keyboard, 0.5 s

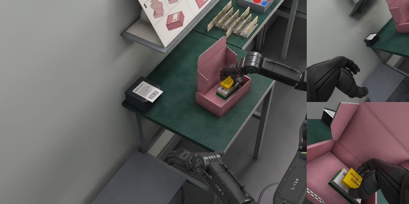R 229 1363 1262, -1 100 2, -72 -2 70, 40, tips 13 13 105, 18 66 105, 4 66 106, -11 66 102, -23 62 91. L 6 1263 785, -12 98 13, 69 17 -70, 44, tips 13 -11 105, 17 -68 105, 4 -68 105, -11 -68 102, -23 -69 92. Base. Camera 2234, -6 76 65, 100 8 0

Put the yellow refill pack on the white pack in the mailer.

R> f5 w1 x15 L> d1
